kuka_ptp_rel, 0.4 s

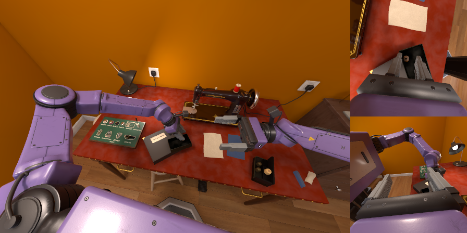R joints 137 54 26 121 49 -68 73, 382 -72 332, -21 97 -7, 98 22 1, 94. L joints 101 44 59 107 98 44 -46, 476 74 103, 5 -51 -86, -99 -11 1, 36. Torso joints 734. Base. Camera 124 20 694, 61 16 -78, 26 -97 0

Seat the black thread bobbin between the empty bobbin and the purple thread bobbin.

L: PTP_REL {A1 5.10, A2 -4.89, A3 -4.44, A4 0.84, A5 -5.10, A6 0.75, A7 31.88}
